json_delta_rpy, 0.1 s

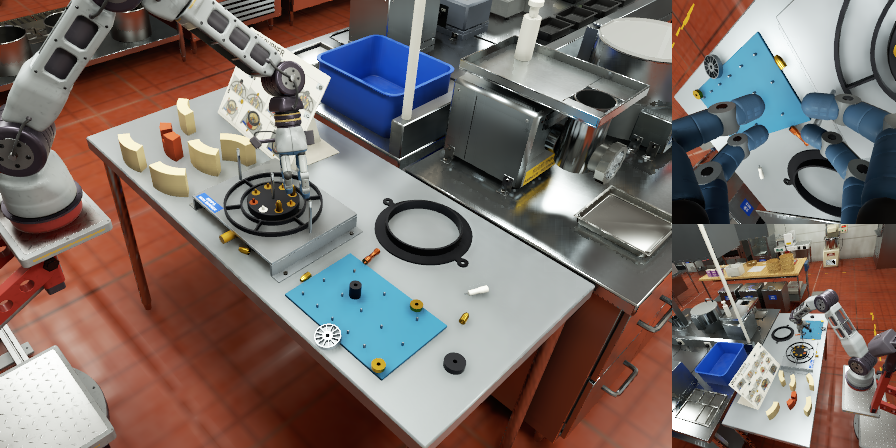R 705 -404 191, -19 -40 -90, 50 75 -44, 25, tips 18 -21 131, 18 21 130, -18 23 147, -18 -22 147. Base. Camera 25 -1243 1012, 53 55 -65, 74 -68 3

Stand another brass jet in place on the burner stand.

{"arm": {"position": {"x": -7.2, "y": -10.5, "z": -0.1}, "rotation": {"roll": 2.6, "pitch": -4.0, "yaw": -7.9}}}
